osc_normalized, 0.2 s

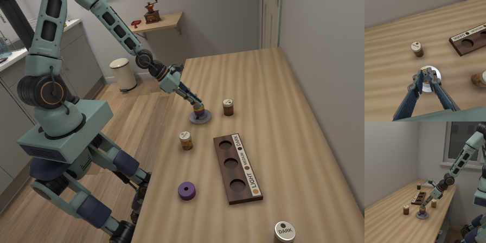R 413 330 93, 57 16 -80, 25 -97 -1, 15. Base. Camera 726 -415 630, -38 69 -61, 92 33 -20

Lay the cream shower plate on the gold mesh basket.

[-0.001, -0.001, 0.009, 0.000, 0.000, 0.000, 0.62, 0.000, 0.000, 0.000]
